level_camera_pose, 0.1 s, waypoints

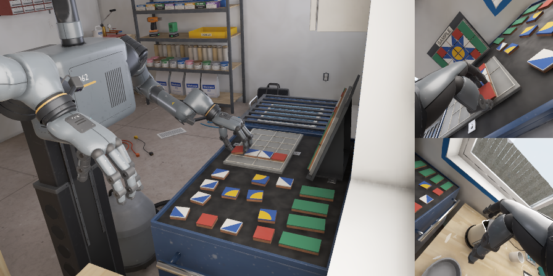R -204 326 545, -1 100 0, 90 1 -45, 96, tips 17 -13 122, 29 106 123, 6 107 125, -18 107 121. L 68 564 1119, 26 96 -5, -86 26 44, 41, tips 16 -18 124, 26 -75 125, 6 -75 125, -13 -42 57. Base. Camera 597, -3 42 91, 100 7 0
R449581386499600500590501455096t500500500i500500500m500500500r500500500 L517641530526596495414526544041t500500500i500500500m500500500r500500500 B500500500

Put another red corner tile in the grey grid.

R449582386500600500589500455096 L517641530526596495414526544040t500501500i500499500m500499500r500501500
